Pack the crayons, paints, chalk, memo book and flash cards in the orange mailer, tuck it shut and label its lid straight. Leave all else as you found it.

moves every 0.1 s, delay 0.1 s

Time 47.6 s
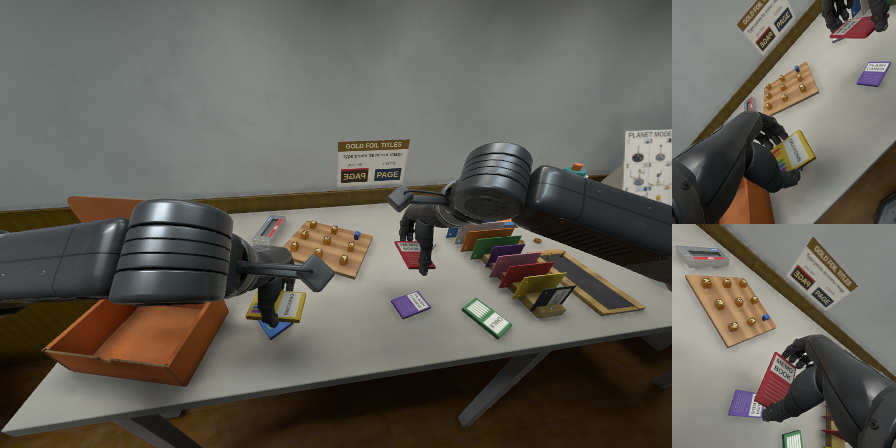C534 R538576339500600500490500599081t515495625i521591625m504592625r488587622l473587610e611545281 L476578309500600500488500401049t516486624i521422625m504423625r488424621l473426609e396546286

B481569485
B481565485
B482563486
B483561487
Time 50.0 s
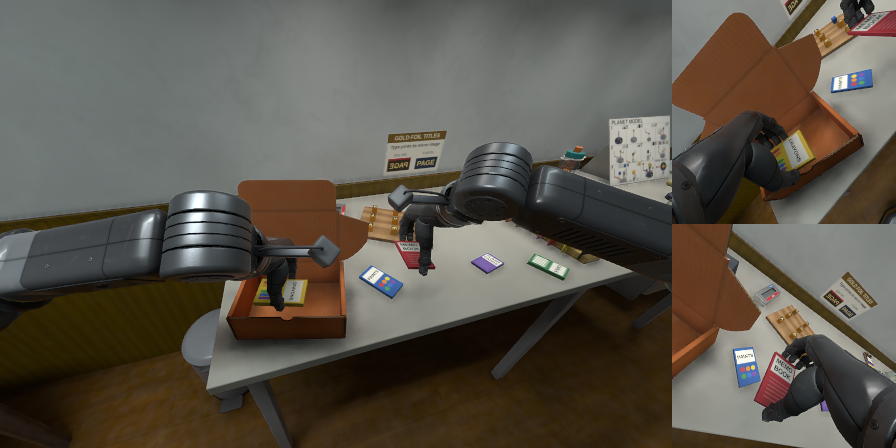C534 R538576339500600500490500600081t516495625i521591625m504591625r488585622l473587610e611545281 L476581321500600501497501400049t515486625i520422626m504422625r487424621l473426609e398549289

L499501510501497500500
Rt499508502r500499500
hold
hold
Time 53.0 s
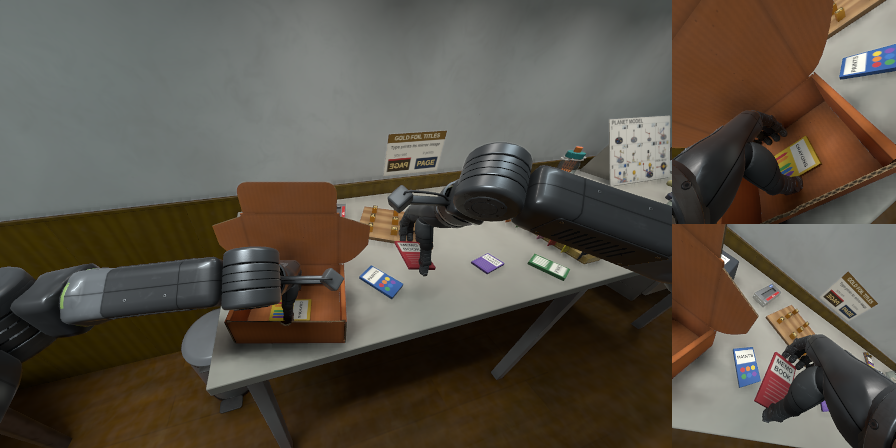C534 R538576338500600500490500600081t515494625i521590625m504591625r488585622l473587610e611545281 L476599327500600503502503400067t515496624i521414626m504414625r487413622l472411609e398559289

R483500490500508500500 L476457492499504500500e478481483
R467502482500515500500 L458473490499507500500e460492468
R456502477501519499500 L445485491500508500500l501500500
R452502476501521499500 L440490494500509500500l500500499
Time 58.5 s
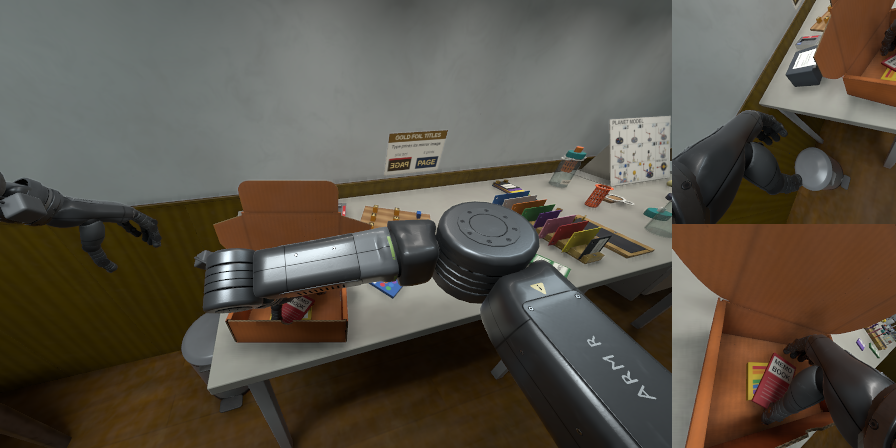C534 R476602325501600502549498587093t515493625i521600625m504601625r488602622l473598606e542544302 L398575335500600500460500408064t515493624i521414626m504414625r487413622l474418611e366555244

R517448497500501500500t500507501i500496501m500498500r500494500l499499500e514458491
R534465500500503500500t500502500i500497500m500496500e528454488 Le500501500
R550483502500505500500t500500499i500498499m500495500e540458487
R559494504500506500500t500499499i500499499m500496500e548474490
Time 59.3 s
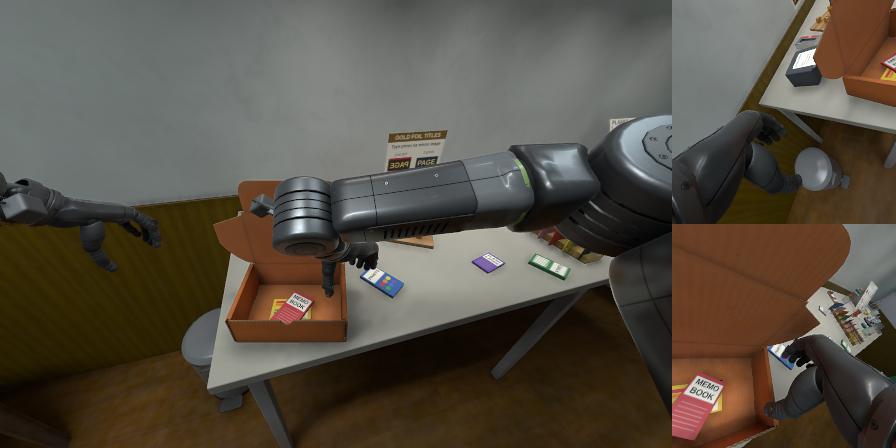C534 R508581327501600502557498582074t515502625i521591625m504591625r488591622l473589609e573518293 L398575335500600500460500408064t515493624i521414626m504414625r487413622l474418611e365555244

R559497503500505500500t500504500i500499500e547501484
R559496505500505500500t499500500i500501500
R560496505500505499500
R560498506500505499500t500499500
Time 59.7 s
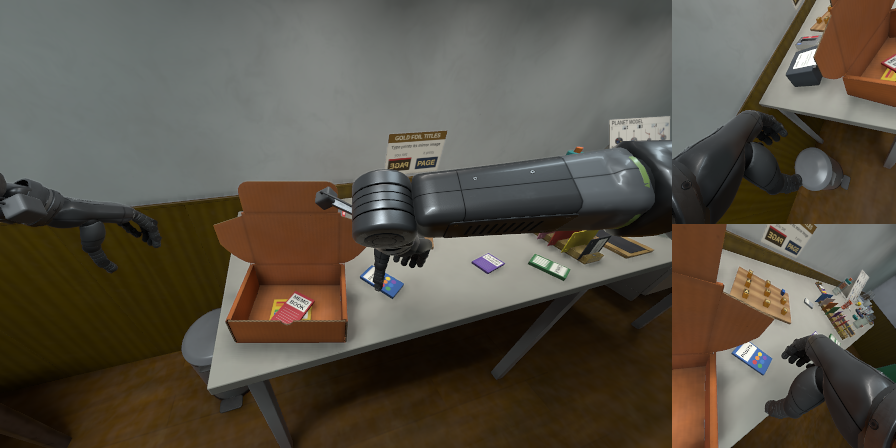C534 R528580329501600502562498578070t515504625i521590625m504590625r488591622l473589609e588519288 L397575335500600500460500408064t515493624i521414626m504414625r487413622l474418611e365555245

R559498507500505500500e541509476
R559498509500505500500e538510475
R559497511500504500500e537511473
R559498512500504499500e532512475
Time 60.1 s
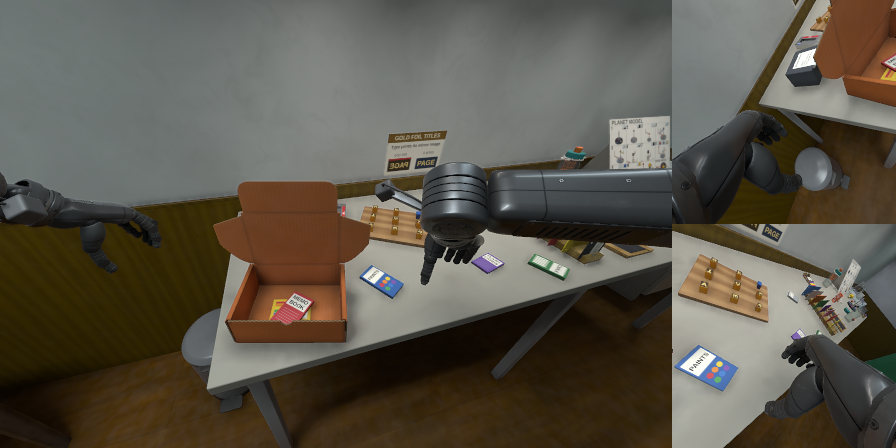C534 R551580332501600501567498574072t515503625i521590625m504590625r488591622l473589609e605523278 L397576335500600500460500408064t515493624i521414626m504414625r487413622l474418611e365555245

R558498514500503500500
R557498516500503500500
R558499517
R557500517501502499500
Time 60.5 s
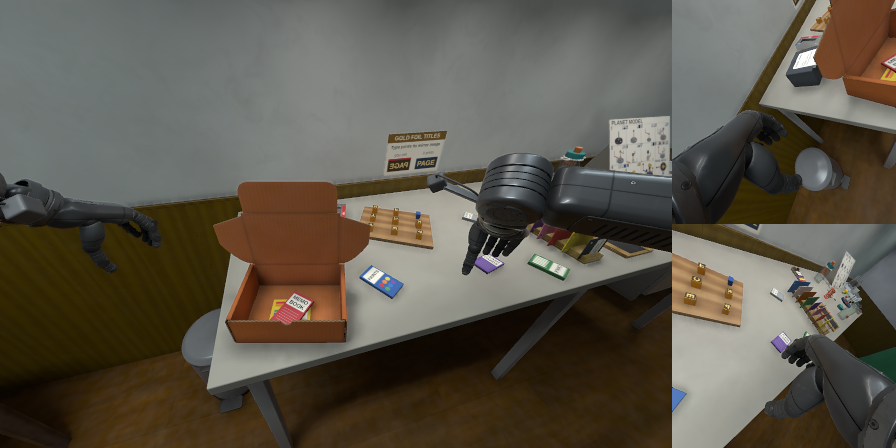C534 R573579338501600501571499571072t515503625i521590625m504590625r488591622l473589609e616528269 L397575335500600500460500408064t515493624i521414626m504414625r487413622l474418611e365555245

R557500517501502499500
R557499518500502500500
R557499518500502500500
R557498518500502500500
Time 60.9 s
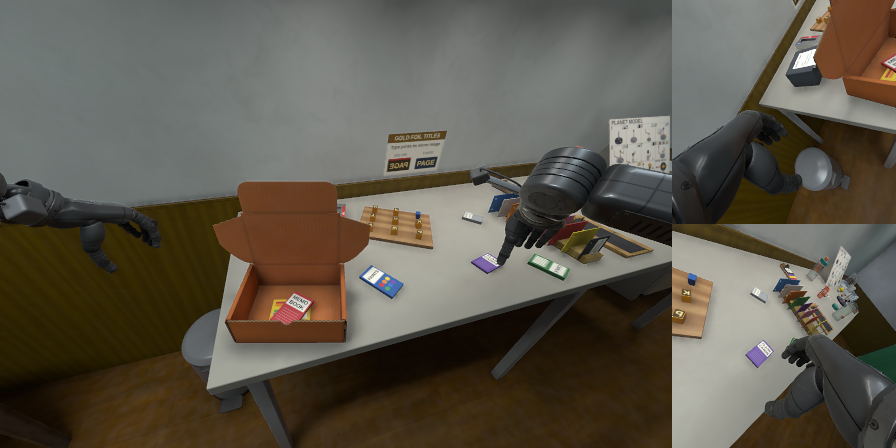C534 R598579347501600501572499569072t515503625i521590625m504590625r488591622l473589609e624535262 L397575335500600500460500408064t515493624i521414626m504414625r487413622l474418611e365555245

R556499518501502500500e503504497
R556499518501502500500e501501499
R555501517501502499500
R555508517501502499500
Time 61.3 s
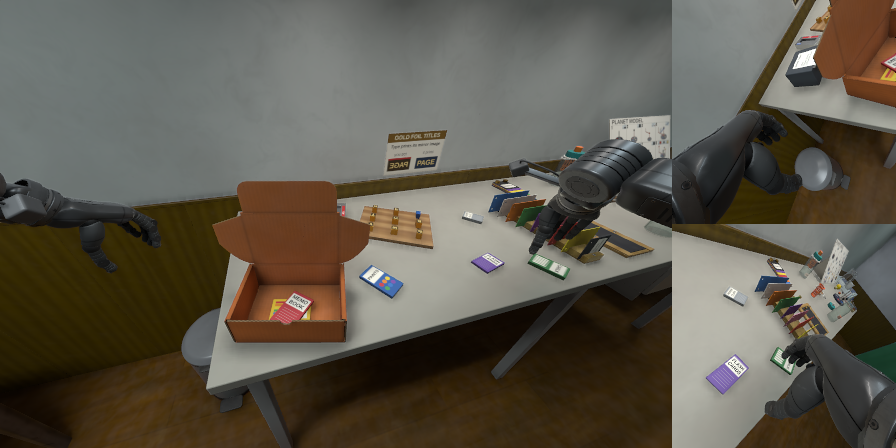C534 R620579354501600501574499567072t515503625i521590625m504590625r488591622l473589609e625537261 L397575335500600500460500408064t515493624i521414626m504414625r487413622l474418611e365555244

R552517517501502500500
R545528515501502500500
R536534512500502499500
R521526507 L500499499
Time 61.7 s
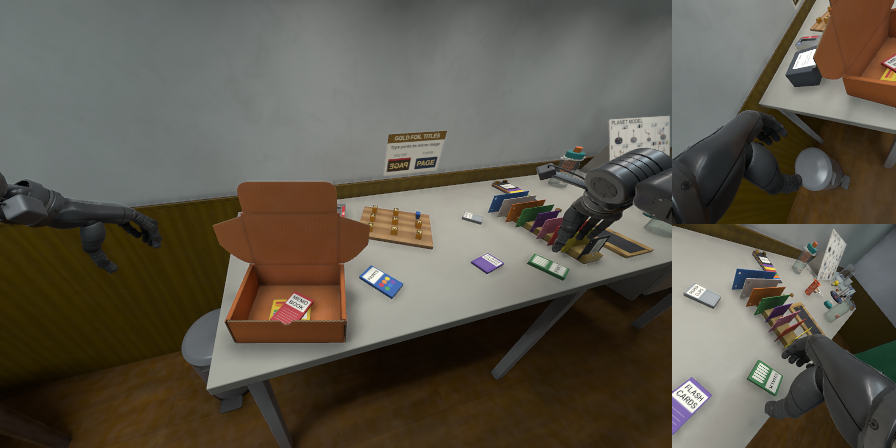C534 R638585360501600501576499565072t515503625i521590625m504590625r488591622l473589609e624540264 L397575335500600500460500408064t515493624i521414626m504414625r487413622l474418611e365555245

R507511503501501500500
hold
hold
R499499499
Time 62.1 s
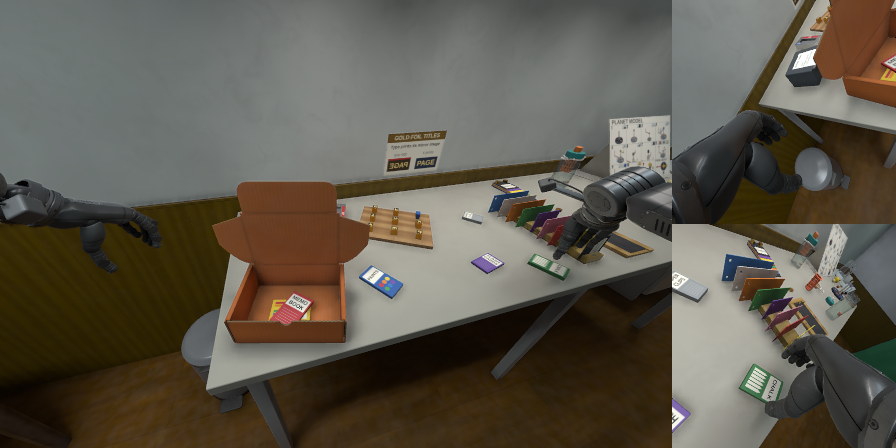C534 R643592362501600501577499564072t515503625i521590625m504590625r488591622l473589609e623543265 L397575335500600500460500408064t515493624i521414626m504414625r487413622l474418611e365555244

hold
hold
R498500499
hold
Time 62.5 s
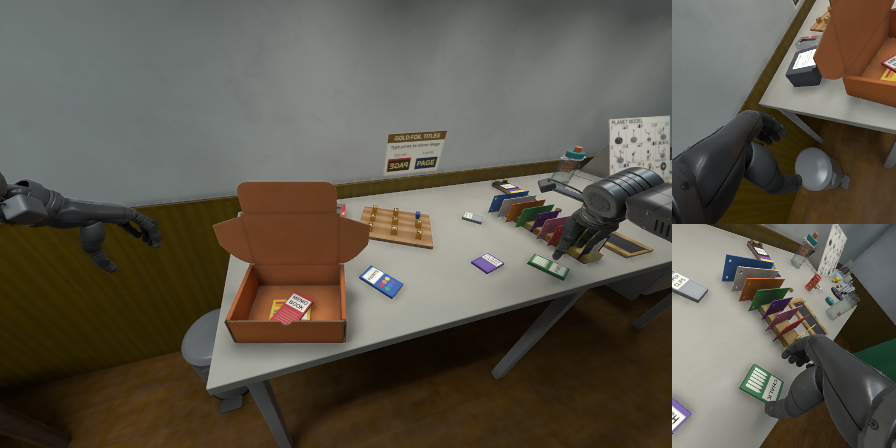C534 R643593362501600501577499564072t515503625i521590625m504590625r488591622l473589609e623543266 L397575335500600500460500408064t515493624i521414626m504414625r487413622l474418611e365555244

R499499499
hold
hold
hold
R500514500i500499500r500498500l500502499
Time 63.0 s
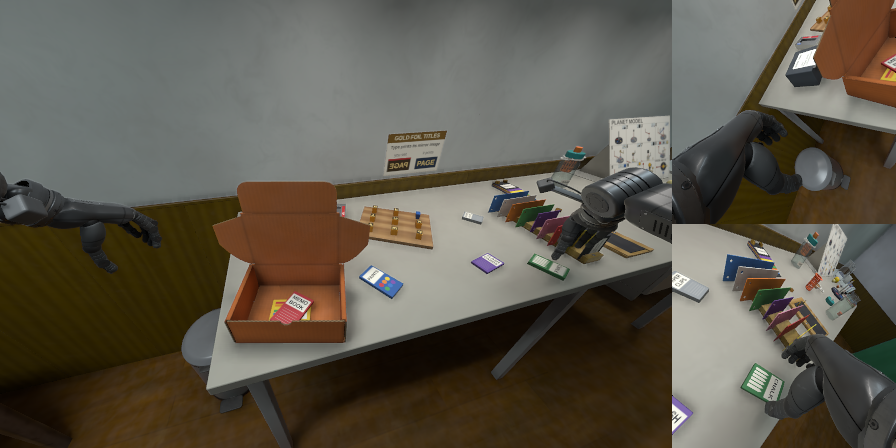C534 R643593362501600501577499564072t515503625i521590625m504590625r488591622l473589609e623543266 L397575335500600500460500408064t515493624i521414626m504414625r487413622l474418611e365555245

R501529500500501500500t500505500i500497500m500498500e499508504
R501534500t500501500i500498500e498507506
R501526500t500502500m500499500l499503499
R500519500t500499500
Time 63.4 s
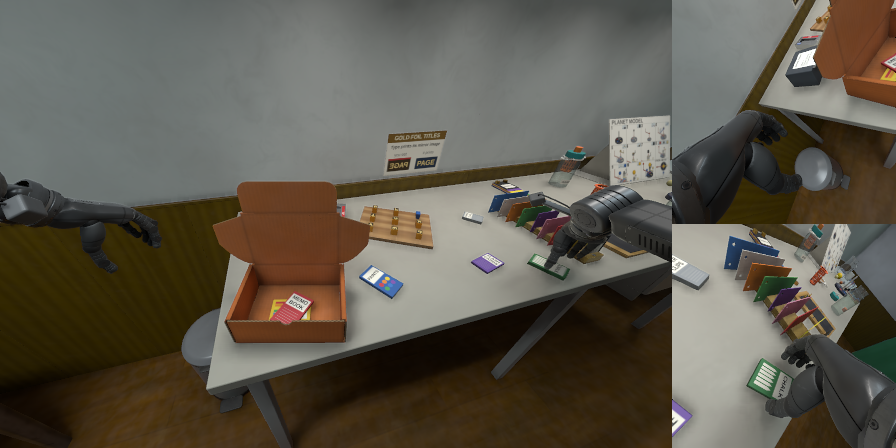C534 R643604362501600501577499563068t515505625i521588625m504588625r488590622l474587610e623546267 L397575335500600500460500408064t515493624i521414626m504414625r487413622l474418611e365555244

R500515499
R500508499
hold
hold
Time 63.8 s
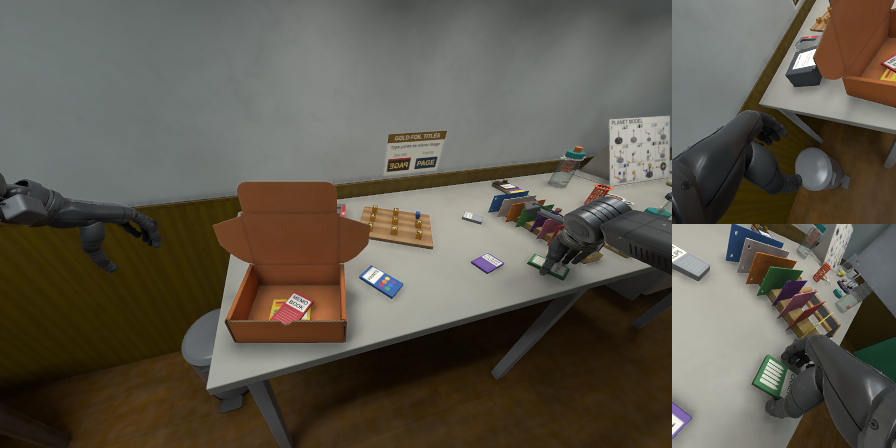C534 R643607363501600501577499563068t515505625i521588625m504589625r488590622l473588609e623547268 L397575335500600500460500408064t515493624i521414626m504414625r487413622l474418611e365555245

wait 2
Rt500505500i500494500m500494500r500495500l499497500
Rt500510500i500489500m500489500r500489500l499492500
R500501499t500511500i500488500m500488500r500488500l500492499
R500501499t500511500i500495500m500494500r500490500
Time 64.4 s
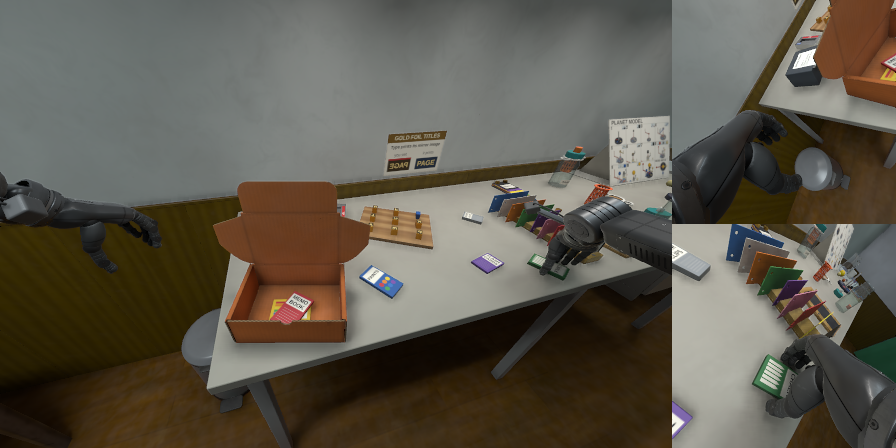C534 R643607363500600501577499563062t515506625i521583625m504584625r488585622l473584611e623547268 L397576335500600500460500408064t515493624i521414626m504414625r487413622l474418611e365555245

Rt501511500i500495500m500495500r500495500l500500499
Rt501502500i500498500m500499500r500495500l500496500
Rt501506500i500496500r500499500
Rt501510499i500495499m500498499r500498500
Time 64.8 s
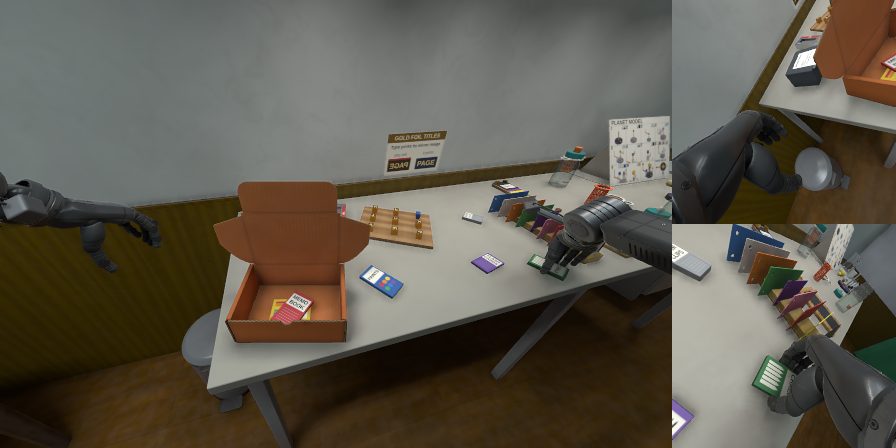C534 R643607363500600501577499563050t514511625i521576626m504577625r488576622l473578609e623547268 L397575335500600500460500408064t515493624i521414626m504414625r487413622l474418611e365555245

Rt501511499
Rt501513498i500493499m500496499l500497500
Rt501513499
Rm500496500r500498499l500497500
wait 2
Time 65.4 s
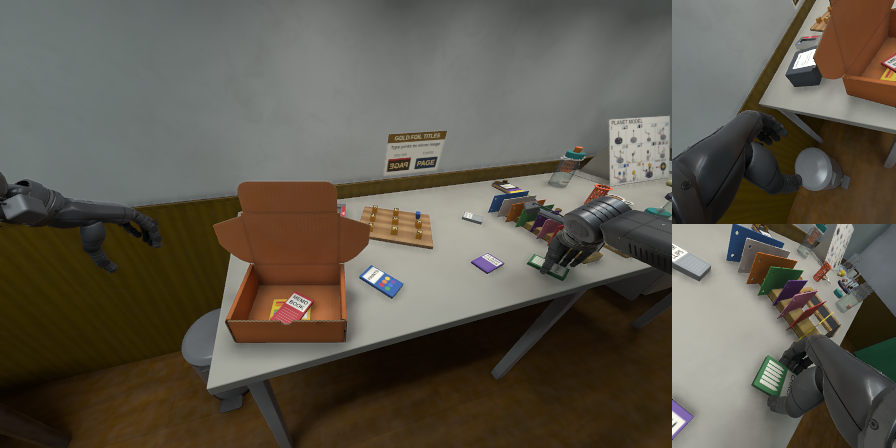C534 R643607363500600501577499563048t515511624i521575625m504575625r487575621l473572609e623547268 L397575335500600500460500408064t515493624i521414626m504414625r487413622l474418611e365555245

R500490499
R499478498500499499500
R494461498500498499500
R489452496500496500500
R480448493501493500500
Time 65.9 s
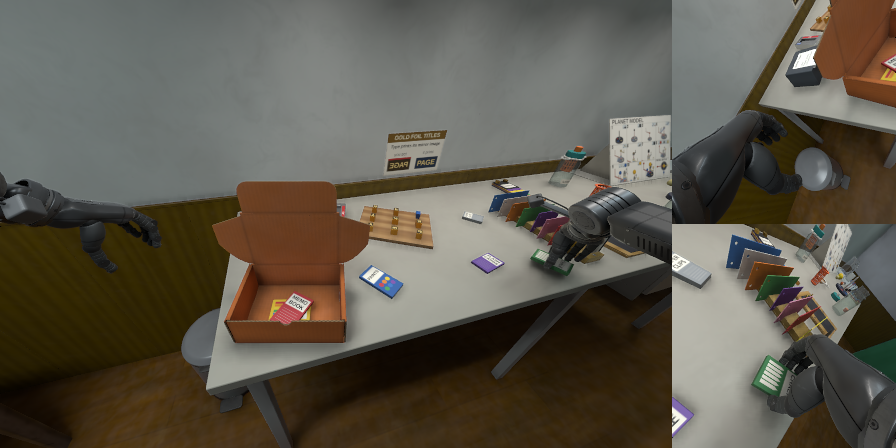C534 R642600362501600501576499564048t515512624i521575625m504575625r487575621l473571609e623545266 L397575335500600500460500408064t515493624i521414626m504414625r487413622l474418611e365555244

R471451491500491500500e503483488
R460462488500491500500e503485488
R451474486500491500500e502487491
R445489484499491500500t499513499r500499500
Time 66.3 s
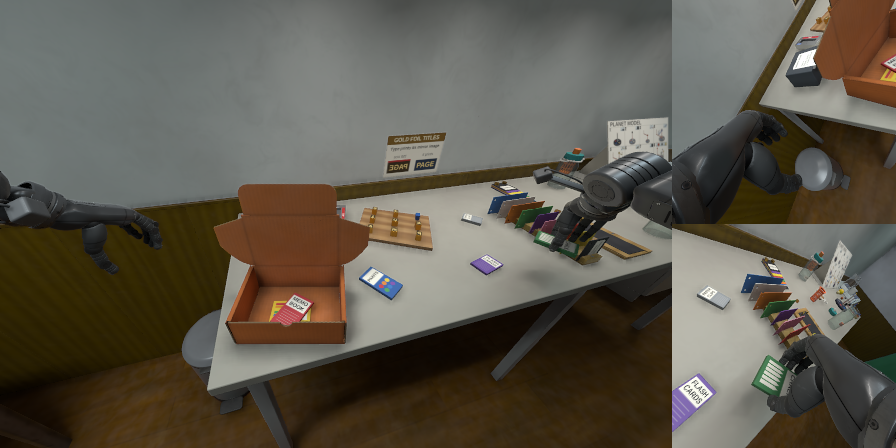C534 R632583360501600502569498572048t515512625i521575625m504575625r487575621l473571609e625540262 L397576336500600500460500408064t515493624i521414626m504414625r487413622l474418611e365555245

R443494485500491500500
R442497484500492501500
R442499483500492501500
R442499483499492501500e495492505
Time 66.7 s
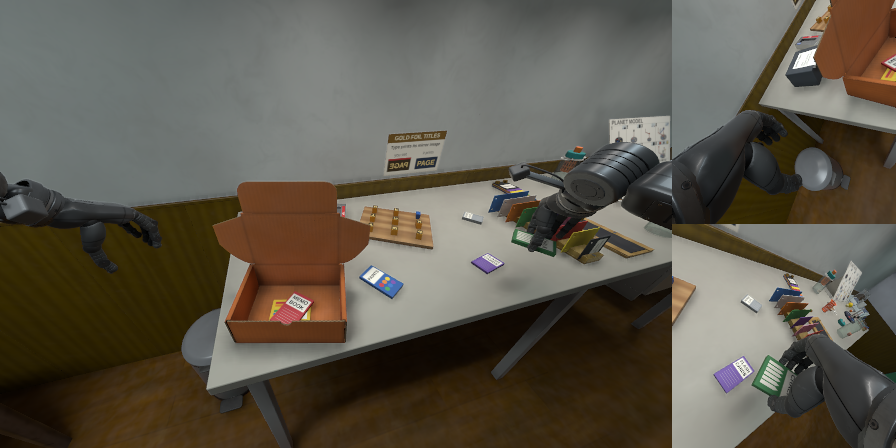C534 R610579353502600502561498580048t514512625i521575625m504575626r487575621l473571609e626538259 L397576335500600500460500408064t515493624i521414626m504414625r487413622l474418611e365555245

R441500484499491500500
R442499484500491500500
R442499483500491500500
R444499483500492501500e487490515
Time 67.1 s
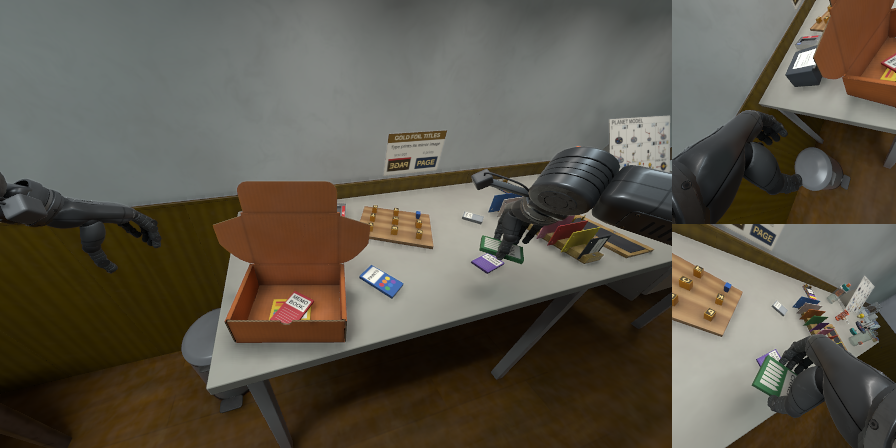C534 R587579347501600502551498586048t514512625i521575625m504575626r487575621l473571609e623535262 L397575335500600500460500408064t515493624i521414626m504414625r487413622l474418611e365555245

R443499484500492501500e484486517
R442499484500492500500e481486520
R442498484500491500500e478487522
R443500483499492500500e476488523
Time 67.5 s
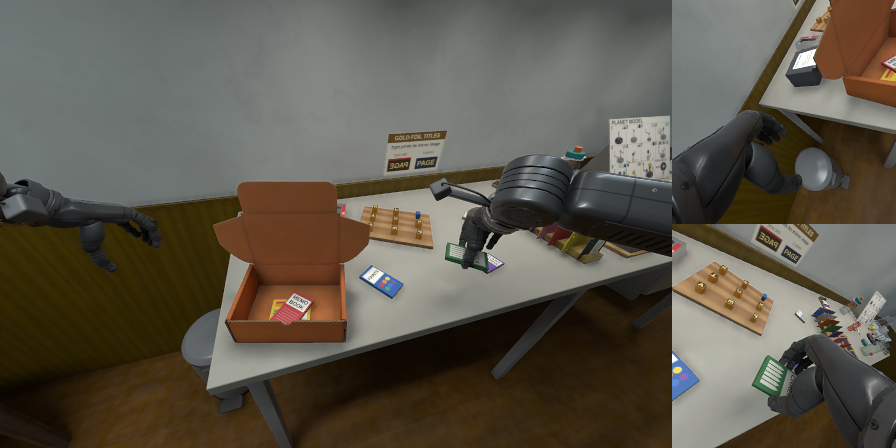C534 R562579340501600502540497592048t514512625i521575625m504575626r487575621l473571609e615529271 L397575335500600500460500408064t515493624i521414626m504414625r487413622l474418611e365555245

R444499484499492501500e473487523
R443499483500492501500e469487524
R443499484500491501500e467487523
R443500483500491500500e464488523
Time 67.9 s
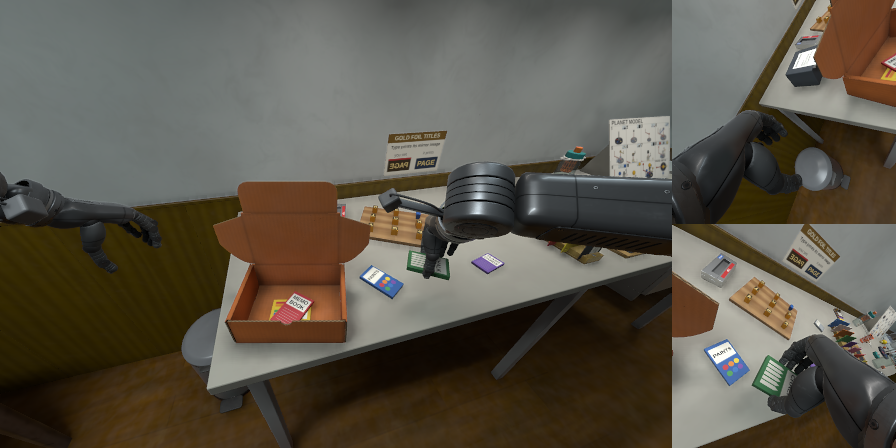C534 R540579334501600502530498595048t514512625i521575625m504575626r487575621l473571609e604524280 L397576335500600500460500408064t515493624i521414626m504414625r487413622l474418611e365555245

R443499484500492500500e460489523
R443498485500492500500e459491522
R443499485500492501500e456492520
R443501487500492501500e454493518
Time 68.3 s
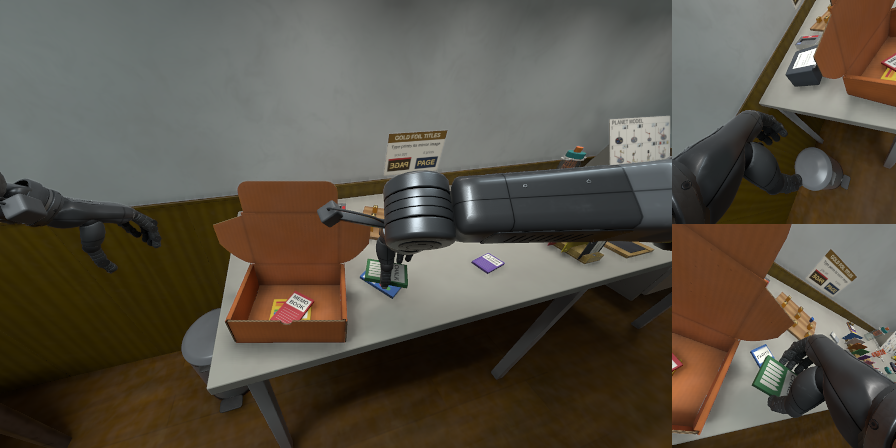C534 R517579328501600502518498598048t514512625i521575625m504575626r487575621l473571609e588520288 L397575335500600500460500408064t515493624i521414626m504414625r487413622l474418611e365555245

R443501489500492501500e452495516
R442502492500491500500e450499515
R442502495500491500500e450502513
R441503498500491500500e447505511
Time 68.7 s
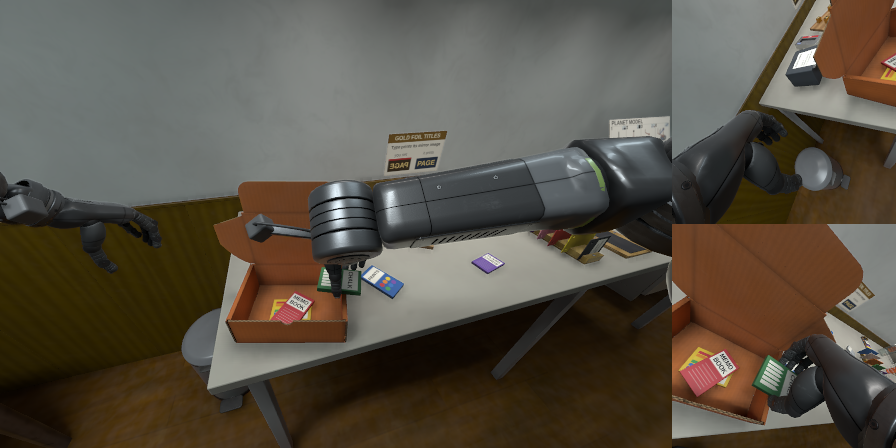C534 R494580324501600502507498600048t514512625i521575625m504575626r487575621l473571609e568519294 L397576335500600500460500408064t515493624i521414626m504414625r487413622l474418611e365555245

R445503499501492501500e453504507
R464503499
hold
hold
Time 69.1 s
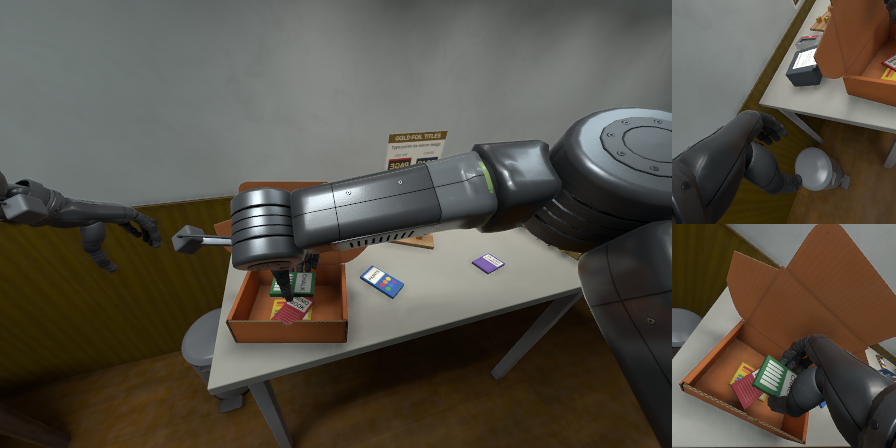C534 R477582324501600502498498600048t514512625i521575625m504575626r487575621l473571609e556520296 L398576335500600500460500408064t515493624i521414626m504414625r487413622l474418611e366555245

hold
hold
hold
hold
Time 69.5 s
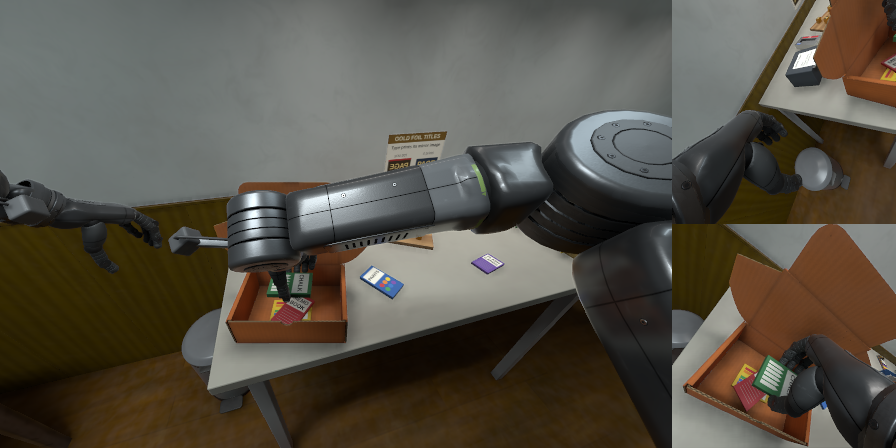C534 R476582324500600502499498600048t514512625i521575625m504575626r487575621l473571609e555520296 L398576335500600500460500408064t515493624i521414626m504414625r487413622l474418611e365555245

R502498499
hold
hold
hold
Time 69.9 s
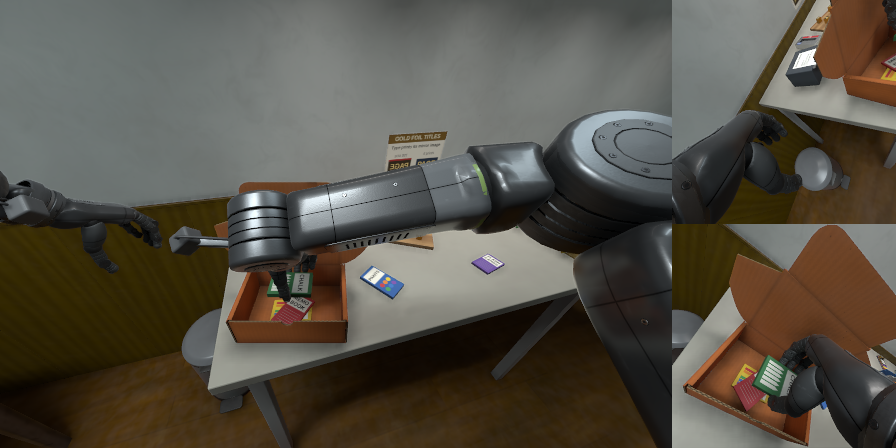C534 R476582324500600502499498600048t514512625i521575625m504575626r487575621l473571609e556520296 L398576335500600500460500408064t515493624i521414626m504414625r487413622l474418611e366555245

R501519502
R501538505
R501547504
R501539502e493518507
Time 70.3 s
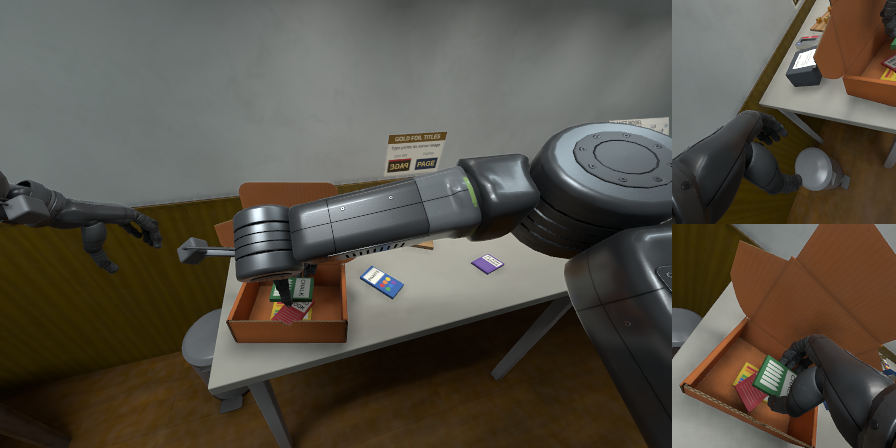C534 R477589325500600502499498600048t514512625i521575625m504575626r487575621l473571609e555524298 L398576335500600500460500408064t515493624i521414626m504414625r487413622l474418611e366555245

R501529499e494514505
R501520499e495509503
R501510499e497506502
Re499503501
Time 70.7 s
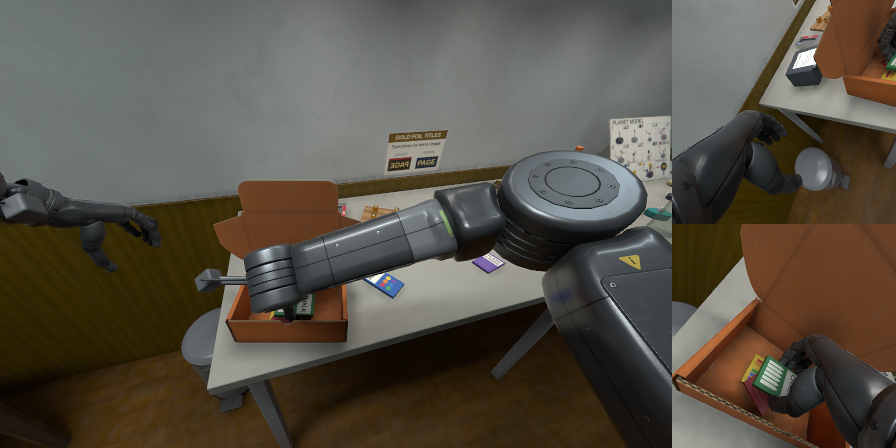C534 R477602325500600502499498600048t514512625i521575625m504575626r487575621l473571609e553530300 L398575335500600500460500408064t515493624i521414626m504414625r487413622l474418611e366555244

hold
hold
hold
Rt500506499i500496499m500498499r500499500
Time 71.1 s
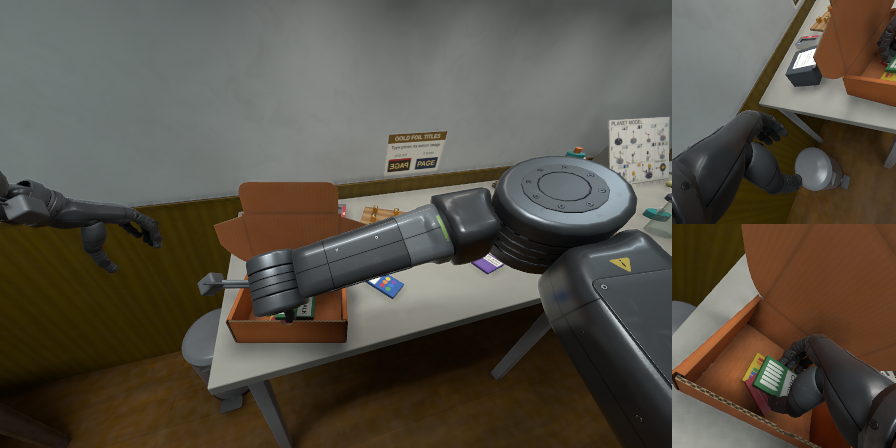C534 R476603326500600502499498600048t514512625i521575625m504575626r487575621l473571609e553531300 L398576335500600500460500408064t515493624i521414626m504414625r487413622l474418611e366555245

Rt500501500i500500501m500499500r500499500
R501499499t500499500i500501500m500501500r500501500l500501500
Rt500499500i500502500m500502500r500502500l500502500
Rt500498500i500502499m500503500r500503500l500503500
Rt500497500i500503500m500503500r500504500l500504500
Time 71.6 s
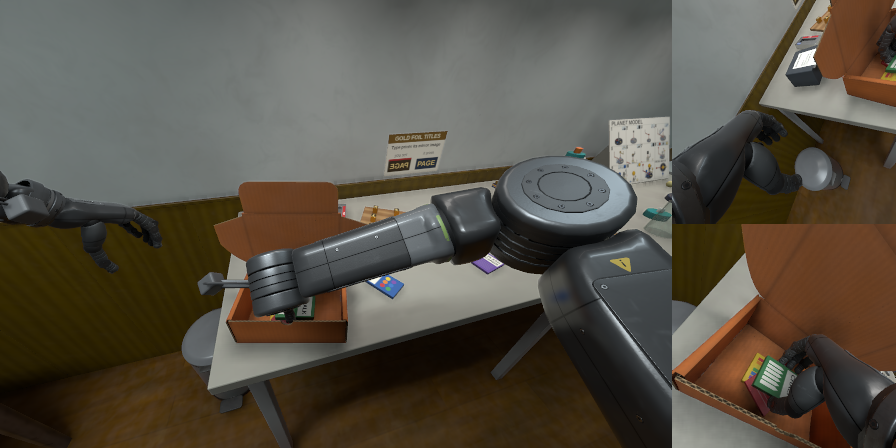C534 R476603326500600502499498600052t514510624i521577626m504577625r487577622l473573609e553531300 L398576335500600500460500408064t515493624i521414626m504414625r487413622l474418611e366555245

Rt500492500i500510500m500510500r500510500l500513500
Rt501492500l500515500
Rm500506500
hold
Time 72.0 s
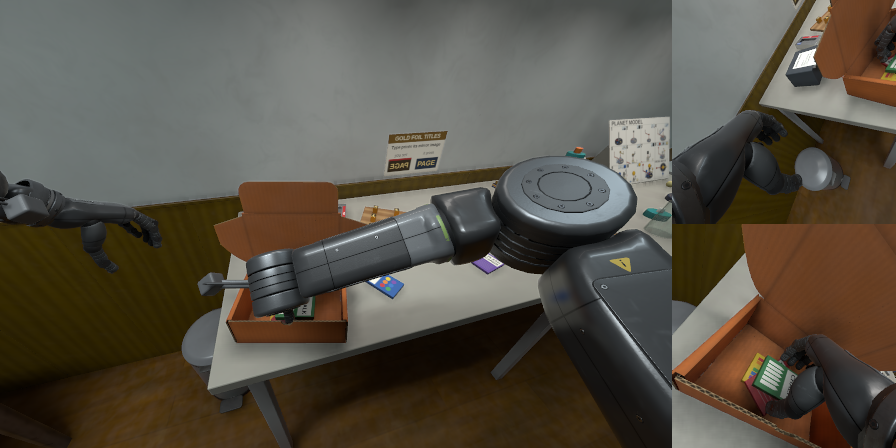C534 R477603326500600502499498600069t515502624i521587625m504587625r487587622l472589609e553531300 L398576335500600500460500408064t515493624i521414626m504414625r487413622l474418611e366555245

hold
Rt500502500
Rt500503500
hold
Rt500502500
Rt500502500
hold
R501495499t500501500i500501500m500501500r500502500l500501500
R501475498
R503453496r500501500
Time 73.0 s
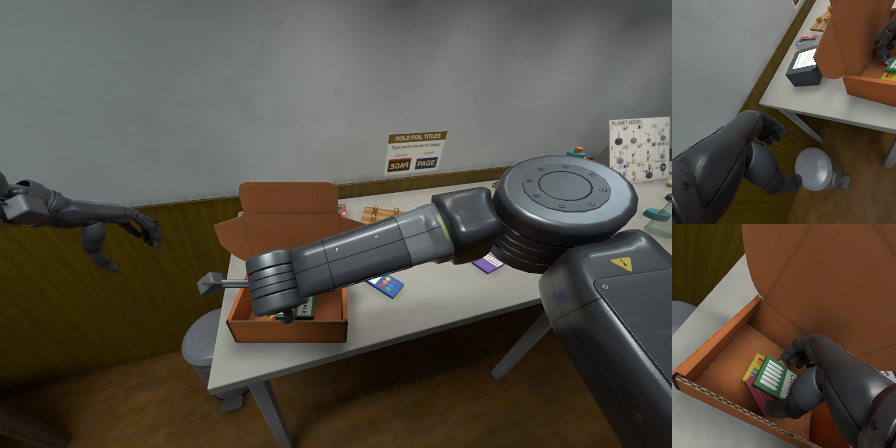C534 R476600325500600502499498600067t515505624i521588625m504587626r487588622l473589609e554529299 L398576335500600500460500408064t515493624i521414626m504414625r487413622l474418611e366555245

R513445495t500501500e517471488
R526453494499501500500
R543470494499503500500
R555484495500504500500
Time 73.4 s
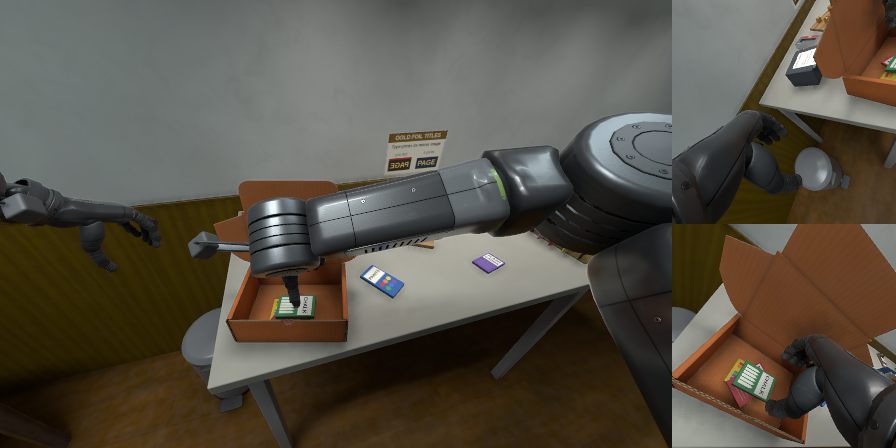C534 R483583324500600502500498600067t515505624i521588625m504588625r487589622l473589609e560521296 L398575335500600500460500408064t515493624i521414626m504414625r487413622l474418611e366555245

R563492496500504500500e556497486
R563494498e556499482
R562494501e558503478
R562496506499499499500e558510476
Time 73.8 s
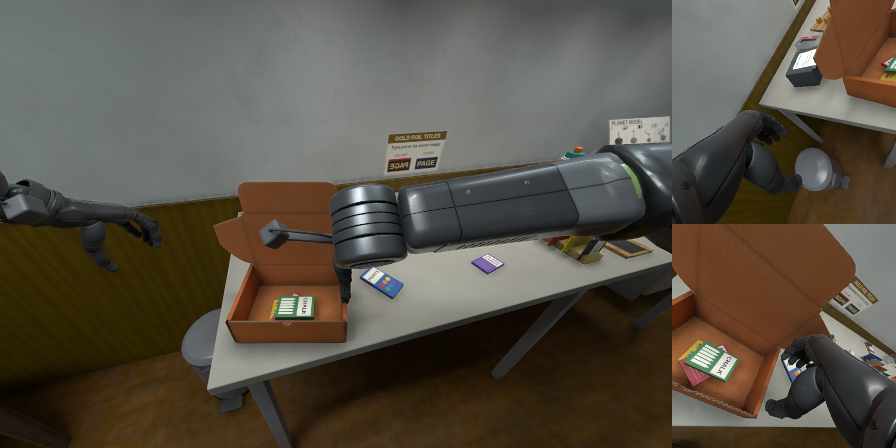C534 R506580323500600502504498600067t515505624i521588625m504588625r487589622l473589609e581519291 L398576335500600500460500408064t515493624i521414626m504414625r487413622l474418611e365555245

R561497512500497499500e556514473
R560497516500495500500e554518470
R560499519500493500500e550523469
R559499523500491500500e543523469
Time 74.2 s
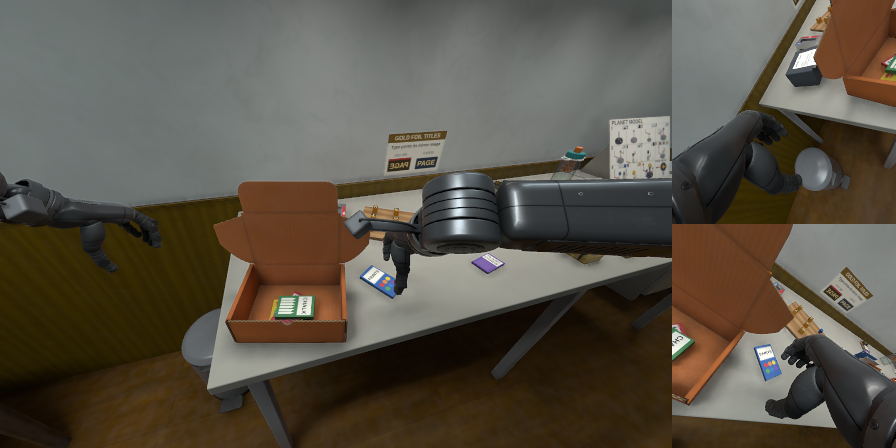C534 R530579328500600502499498600067t515505624i521588625m504588625r487589622l473589609e604524280 L397576335500600500460500408064t515493624i521414626m504414625r487413622l474418611e365555245

R557500526500490499500e537522470
R557499527500489500500e529521473
R557500527500489500500e525520475
R557499526500489500500
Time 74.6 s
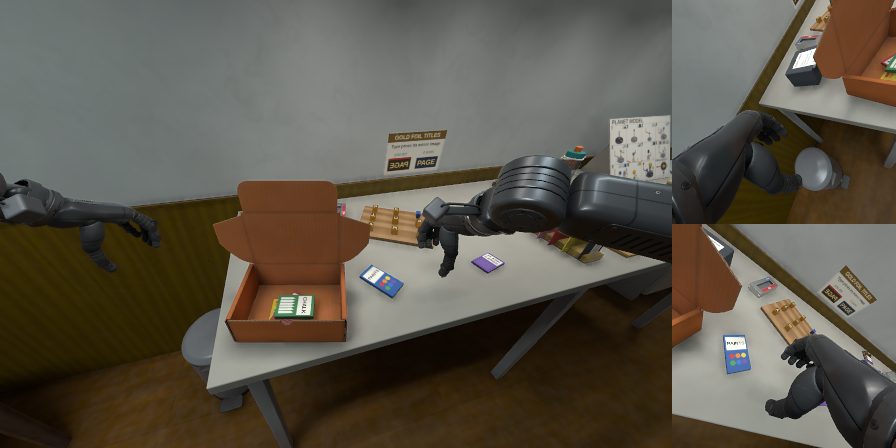C534 R554579340499600501484499599067t515505624i521588625m504588625r487589622l473589609e621535266 L397575335500600500460500408064t515493624i521414626m504414625r487413622l474418611e365555244

R557499526501489499500
R556500526501489500500
R556502527501489500500
R556506527500489500500
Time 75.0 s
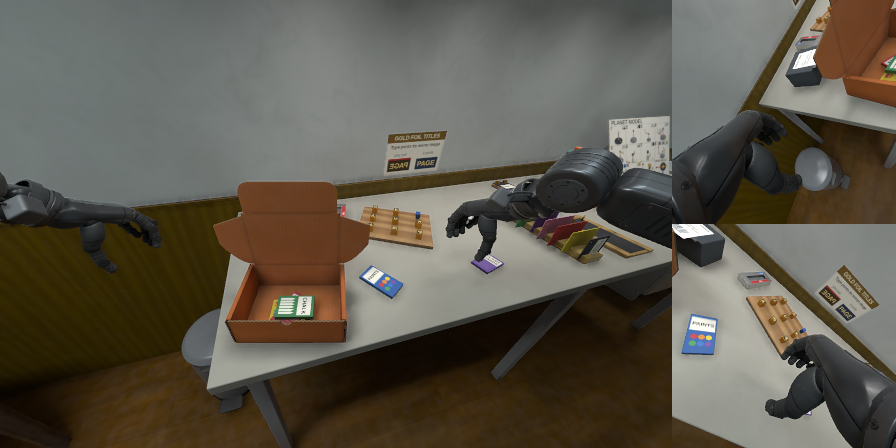C534 R573579350499600501471498596067t515505624i521588625m504588625r487589622l473589609e625540262 L397576335500600500460500408064t515493624i521414626m504414625r487413622l474418611e365555245

R555512526500489499500e499508505
R552519524500489499500e496509510
R549527523501489499500e494511514
R543532520501489499500
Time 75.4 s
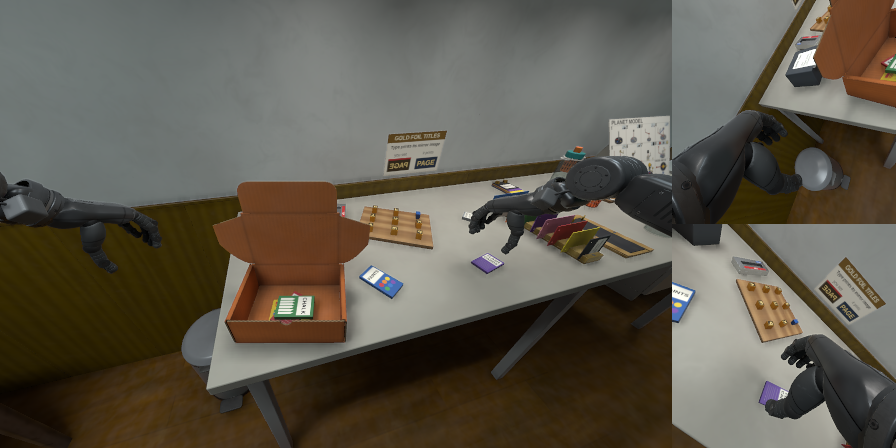C534 R594585360499600501457499590067t515505624i521588625m504588625r487589622l473589609e625544263 L397575335500600500460500408064t515493624i521414626m504414625r487413622l474418611e365555245

R528522513501493500500
hold
hold
hold
